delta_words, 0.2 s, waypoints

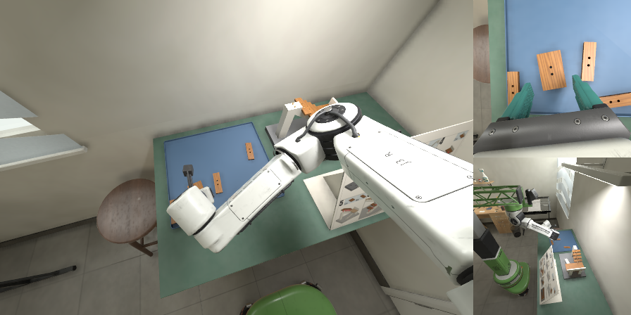R -133 552 160, -17 91 37, 90 0 43, 73. Base. Head -17 60. Camera 611, 0 87 50, 100 0 0

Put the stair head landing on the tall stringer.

R left 7 down 36 away 16 B500500500
